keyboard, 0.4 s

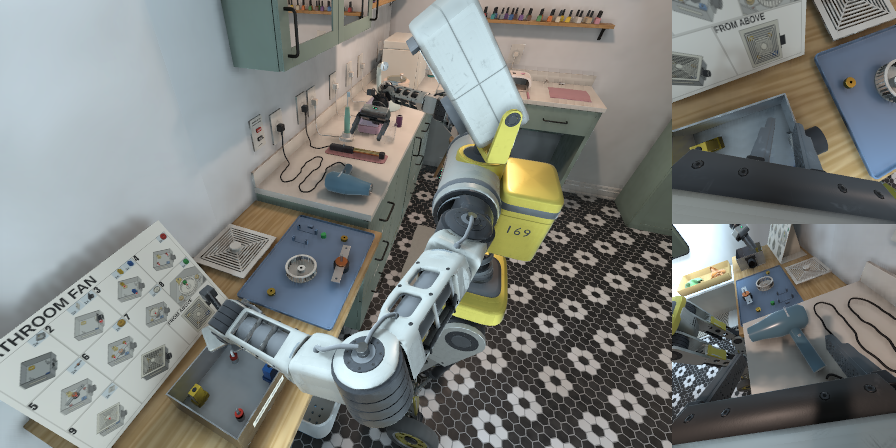R 117 532 1193, -44 57 -69, -85 0 53, 110. L -241 669 397, -26 87 41, 85 1 53, 25. Base. Camera 773, 0 64 76, 100 0 0

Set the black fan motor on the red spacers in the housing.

L> d59 r11 w68 k4 e7 l2 z9
